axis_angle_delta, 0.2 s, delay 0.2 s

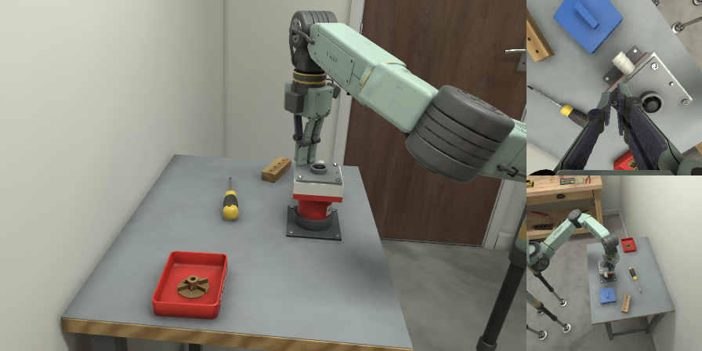R 651 -169 138, 0 0 -100, -57 82 0, 8. Base. Camera 820 630 473, -10 -90 -43, -100 9 4

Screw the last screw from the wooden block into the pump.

position: 0.0 0.5 -0.1; rotation: -0.01 0.01 -1.00 55.4; gripper: 0.6
base: 0.0 0.0 0.0
